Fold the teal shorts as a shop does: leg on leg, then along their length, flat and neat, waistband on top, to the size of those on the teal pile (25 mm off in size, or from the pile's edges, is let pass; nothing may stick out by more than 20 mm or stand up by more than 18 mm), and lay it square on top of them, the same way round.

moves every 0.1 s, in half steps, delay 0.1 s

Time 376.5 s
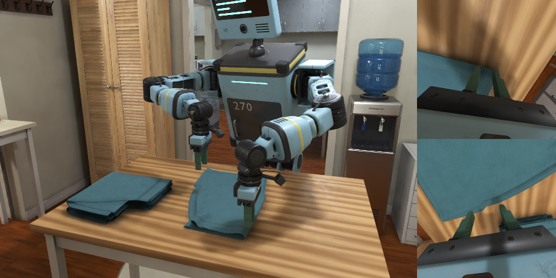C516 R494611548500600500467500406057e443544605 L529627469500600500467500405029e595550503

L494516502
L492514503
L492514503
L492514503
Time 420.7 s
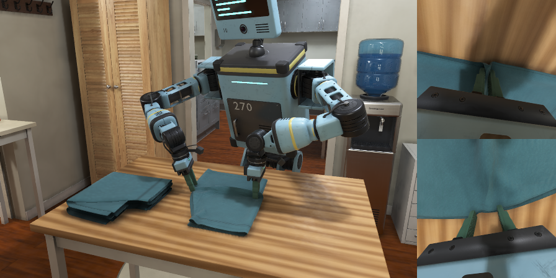C516 R487634549534594497489500401046e437563619 L543634529499600500467500406009e612554502

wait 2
R502502499
R503506501
R503508501
R502506499
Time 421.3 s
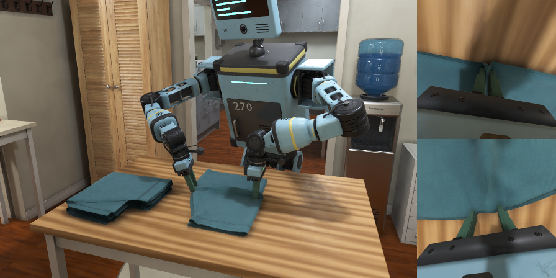C516 R487634549534594496489500401046e437563619 L543634529499600500467500406009e612554502

R502506499
R503508501
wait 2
R501506502502498499500
hold
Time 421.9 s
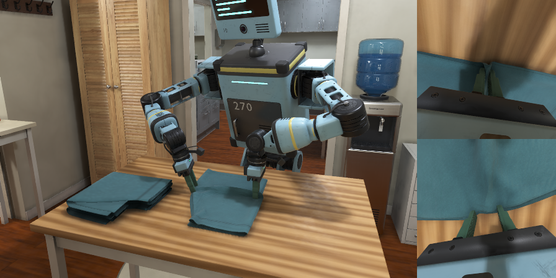C516 R487635549533594496489500401046e438563619 L543634529499600500467500406009e612554502

R503506501502500499496
hold
R501508502
hold
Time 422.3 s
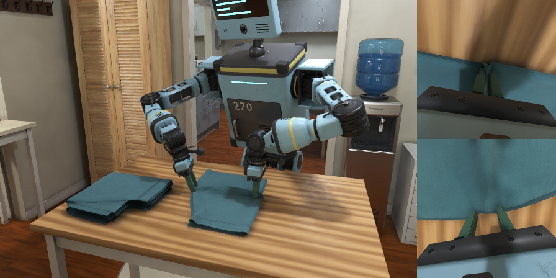C516 R488635549534594496489500401042e438564619 L543634529499600500467500406009e612554502

R501506502501500502495
hold
hold
R501508502502500499500
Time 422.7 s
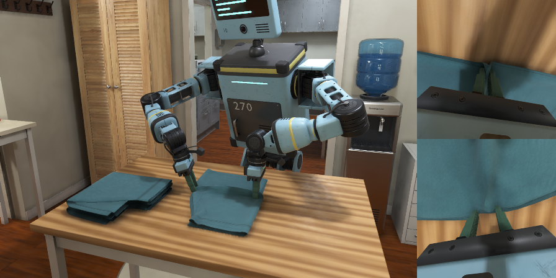C516 R488635549533594496489500401037e438563619 L543634529499600500467500406009e612554502

R501508502502500499495
hold
hold
hold
R499506503502500499495
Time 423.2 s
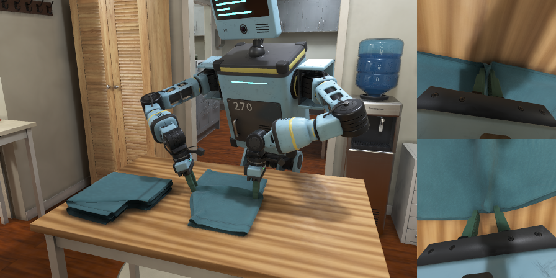C516 R488635549534594496489500401032e438564619 L543634529499600500467500406009e612554502

hold
R501508502501500502497
hold
R499508503502500499497
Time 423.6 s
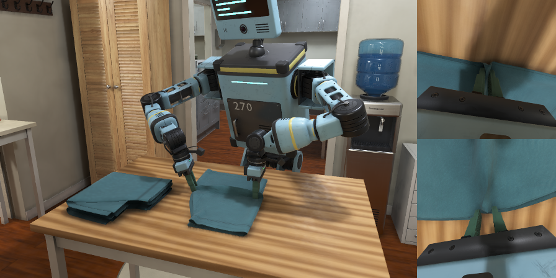C516 R488635549533594496489499401024e438564619 L543634529499600500467500406009e612554502

hold
R499508503503500501500
hold
hold
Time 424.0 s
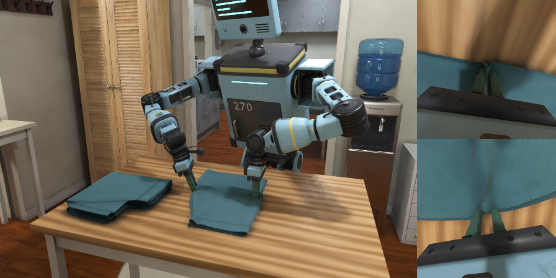C516 R488635548534594496490499401021e438564619 L543634529499600500467500406009e612554502

hold
R498494504
R498482504502500499510
R498482501501500497500
R500492500501498494522
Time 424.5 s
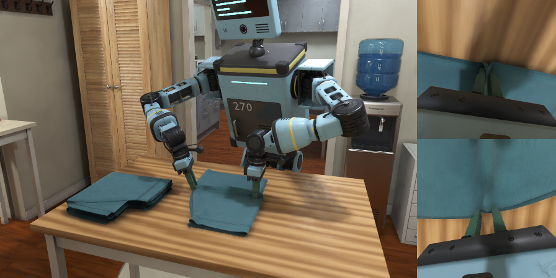C516 R487632549534594496490500401031e437563620 L543634529499600500467500406009e612554502

R502498499500496493500
R503500501499496491515
R501500502501496490500
R503498501501496490510
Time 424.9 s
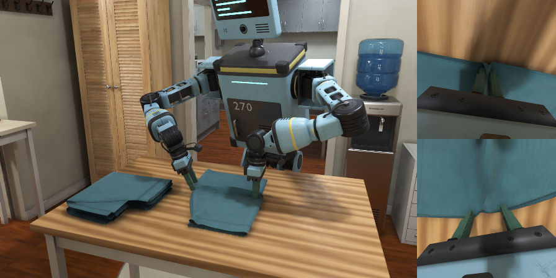C516 R488632549540592497492501400060e437564620 L543634529499600500467500406009e612554502

R502498499499498491500
R500500500500498493500
R500506500
R502512499
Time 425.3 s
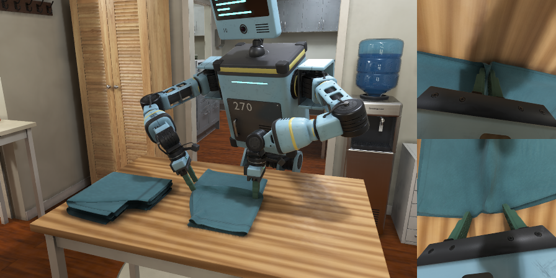C516 R488632549545589498494501400070e437565621 L543634529499600500467500406009e612554502

R501516502
R500514500
R500508500
hold
